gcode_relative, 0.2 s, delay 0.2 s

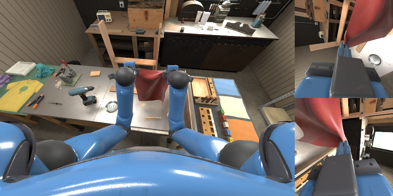R 553 -126 541, 81 0 -58, 58 0 81, 4. L 553 88 563, 82 0 -57, -57 0 -82, 3. Base. Head 0 58. Camera 99 2 968, 53 0 -85, 0 -100 0

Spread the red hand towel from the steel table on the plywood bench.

T1 G91 G1 X0.0 Y0.0 Z0.0 A0.0 B0.0 C0.0 S2.1
T2 G91 G1 X0.0 Y0.0 Z0.0 A0.0 B0.0 C0.0 S0.8
